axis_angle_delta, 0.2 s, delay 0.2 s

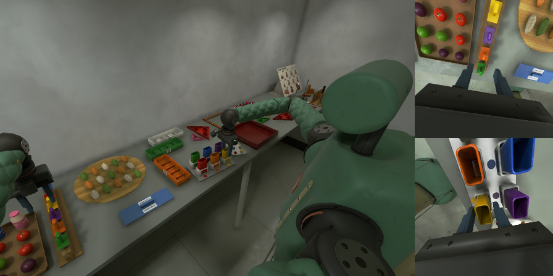R 502 -331 882, 0 0 -100, 88 -47 0, 40. L 870 352 1002, 0 0 -100, -37 -93 0, 46. Base. Camera 227 491 1515, 36 -76 -54, -90 -44 2

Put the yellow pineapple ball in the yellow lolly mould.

right position: -0.2 -0.6 2.6; rotation: 0.02 0.01 1.00 2.2
left position: 0.0 0.0 0.0
base: 0.0 0.0 0.0
